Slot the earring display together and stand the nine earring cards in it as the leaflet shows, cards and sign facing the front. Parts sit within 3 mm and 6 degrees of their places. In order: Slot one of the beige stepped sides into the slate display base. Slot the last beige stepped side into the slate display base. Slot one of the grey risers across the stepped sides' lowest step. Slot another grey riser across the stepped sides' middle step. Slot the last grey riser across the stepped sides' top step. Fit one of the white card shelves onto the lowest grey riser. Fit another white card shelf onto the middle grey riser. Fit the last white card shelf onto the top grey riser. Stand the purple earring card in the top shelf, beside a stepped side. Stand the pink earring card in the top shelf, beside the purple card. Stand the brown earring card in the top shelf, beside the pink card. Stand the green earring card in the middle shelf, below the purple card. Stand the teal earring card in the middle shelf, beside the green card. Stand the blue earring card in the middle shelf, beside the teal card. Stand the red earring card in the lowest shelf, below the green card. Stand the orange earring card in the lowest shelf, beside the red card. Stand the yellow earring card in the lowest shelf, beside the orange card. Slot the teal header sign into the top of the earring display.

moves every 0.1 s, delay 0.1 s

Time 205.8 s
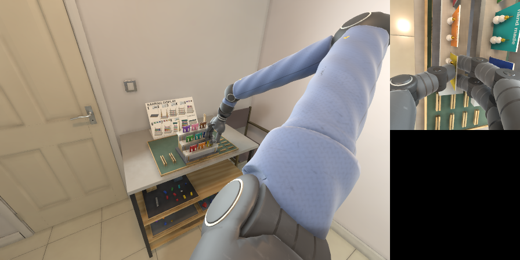C528 R525629456471594516456472585000t500491675i515509677m485508677e612491369 E438528

Rt500518491i500484492m500485493
Rt500506497i500494498m500495498
Rt500499500i500501500m500501500
Rt500498500i500502500m500502500
Rt500497500i500503500m500503500
hold
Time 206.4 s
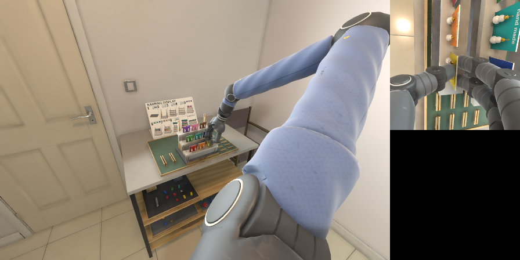C528 R525629457471594516456472585000t500489675i515511678m485510678e612491369 E438528

Rt500498500
Ri500502500m500502500
Rt500498501i500502500m500503500
Rt500498501i500502500
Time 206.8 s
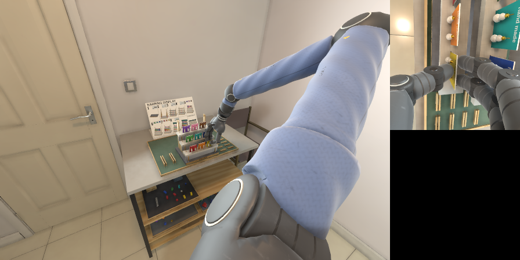C528 R525629456471594516455472585004t500486675i515513678m485512678e612491369 E438528

Rt500498501
Ri500501500
Rt500498500
hold
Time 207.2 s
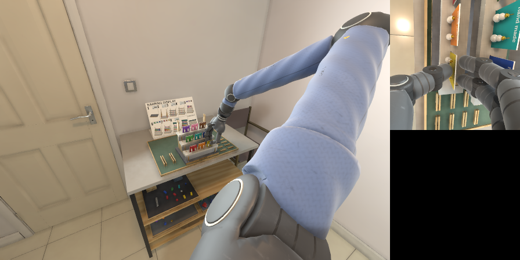C528 R525629456471594516455472585008t500485676i515515678m485514678e612491369 E438528

R500497498t500499500
R502490497
R505481497t500498500i500503500m500503500
R509472500
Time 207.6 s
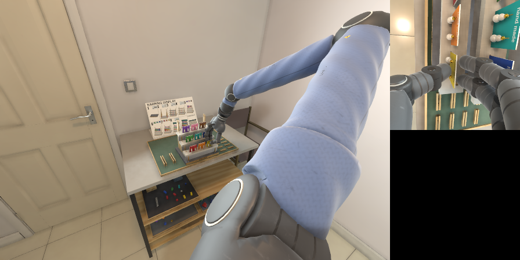C528 R525628456471594516455472585009t500483676i515515678m485515678e612490368 E438528

R512467507500500498500e495485492
R514468520499501497500i500501500e487487502
R513471534499501496500
R509481544500501496500
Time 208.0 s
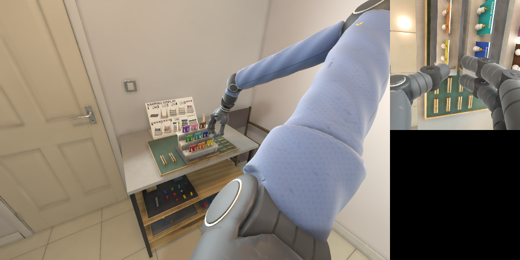C528 R530615461474595516455473585014t500481676i515518678m485517678e610483364 E438528

R505491548500501496500
R499499549500501496500
R493504549500500497500e466517540
R487508548501500497500
